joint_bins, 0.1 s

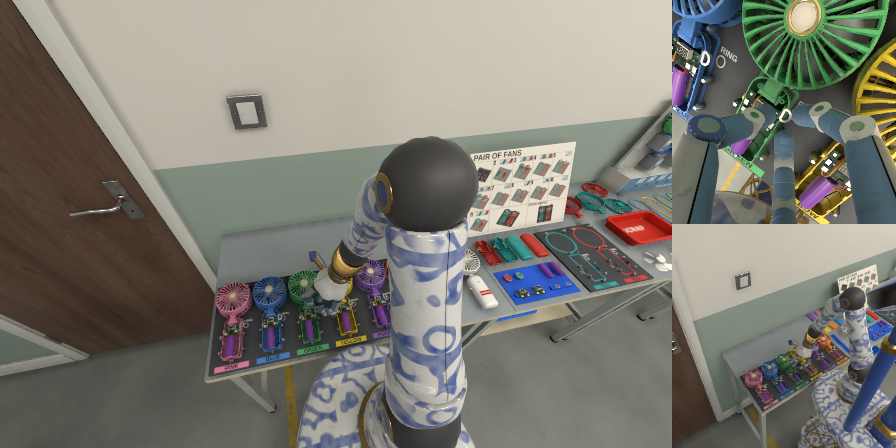R joints -1 19 2 139 50 28 48, 379 114 49, 2 38 -92, -1 -92 -38, 17, tips 0 -17 147, 14 8 146, -14 8 146. Torso joints 504. Base. Camera 41 135 731, 67 -14 -73, -20 -98 0

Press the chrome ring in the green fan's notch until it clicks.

126 127 126 128 126 127 133 32 128 128 128 128 128 128 128 128 128 128 128 128 128
